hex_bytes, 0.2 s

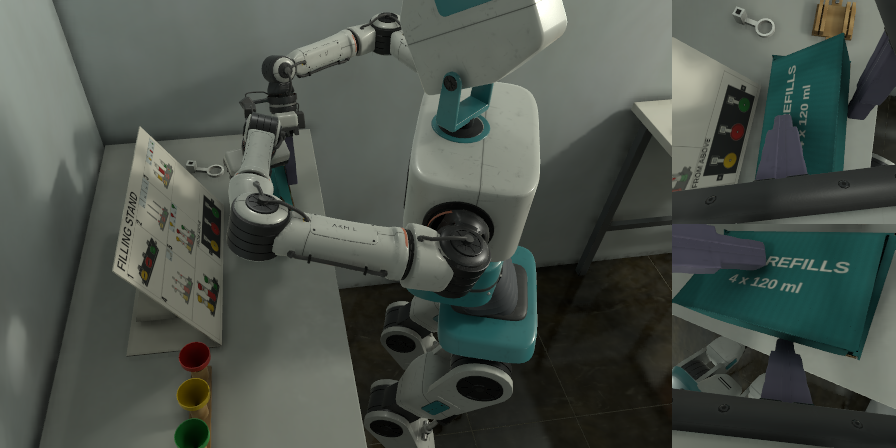R -104 933 1070, 9 91 -41, -19 42 89, 0. L -193 902 1011, -21 89 40, 89 1 45, 0. Base. Camera 1041, 0 71 70, 100 0 0

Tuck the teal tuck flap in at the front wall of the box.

83A804819800800800FFF7F082681C800800800FFF800800800
